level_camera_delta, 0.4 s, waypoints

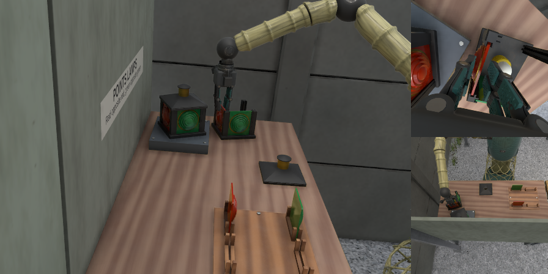R 116 597 1639, 0 100 0, 97 0 26, 26. Base. Camera 1572, 3 41 91, 100 -8 0

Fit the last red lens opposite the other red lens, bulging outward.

R500463493500500500501 B500500500
